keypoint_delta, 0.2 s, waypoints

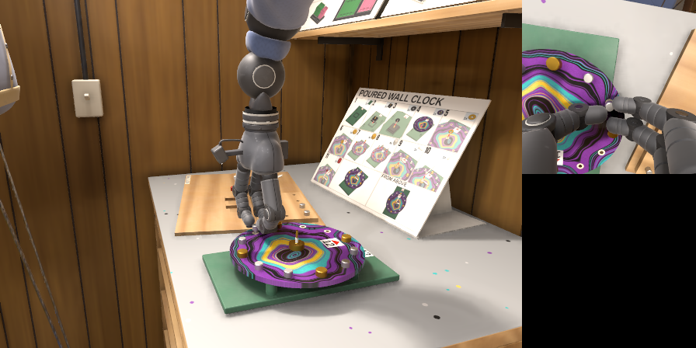R -3 284 675, -1 100 3, -39 -3 92, 2, tips 0 -14 159, 15 14 161, -15 7 159. Camera 337, 0 27 96, 100 0 0

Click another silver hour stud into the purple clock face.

R499502500499501505503501497t500504498i500494497m500501500
